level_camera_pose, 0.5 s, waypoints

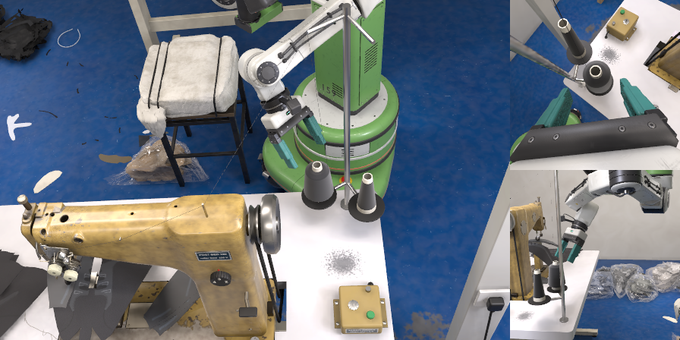R -14 993 823, 39 82 -41, -73 0 -69, 83. Camera 1230, -10 78 61, 99 13 0
R496748456539582459427500431083

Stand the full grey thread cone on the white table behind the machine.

R503761447539582458426500432083
